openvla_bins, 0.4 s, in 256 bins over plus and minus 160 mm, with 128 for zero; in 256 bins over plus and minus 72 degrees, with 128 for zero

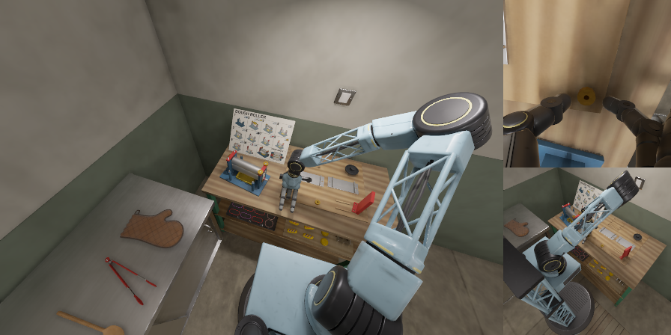R 213 141 998, -1 62 78, -19 77 -61, 45, tips 0 -35 176, 30 123 158, 0 33 178, -30 121 160. Base. Head 17 52. Camera 1775, 1 -62 -79

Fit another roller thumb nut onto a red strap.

128 133 135 128 128 128 75 128 128 128 128 128 128 128 128 128 128 127 128 128 128 128 128 128
